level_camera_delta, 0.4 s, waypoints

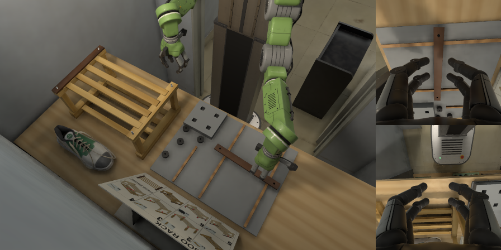R -95 879 793, 0 100 0, 82 0 -57, 42, tips 18 -29 147, 18 29 147, -18 29 147, -18 -28 147. L 229 928 342, 1 100 0, -61 0 -79, 36, tips 18 26 146, 18 -26 147, -18 -26 146, -18 26 147. Base. Camera 1024, -4 87 49, 100 4 0

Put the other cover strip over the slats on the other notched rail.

R500500500500500500499i500501500m500500500r500500500 L501570499500500500499t500499500i500501499m500500500r500499500 B500500500
